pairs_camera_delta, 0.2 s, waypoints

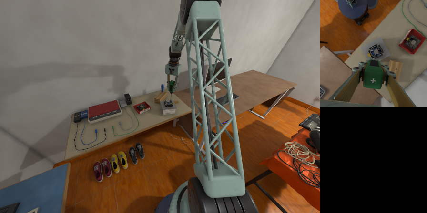R 115 -174 1061, 0 77 64, -89 -29 36, 41. Camera 795, 0 -77 -64

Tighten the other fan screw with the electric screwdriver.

position x=-15 y=-9 z=-37 rotation rx=+0.0 ry=+0.4 rz=+0.4 grip=-10
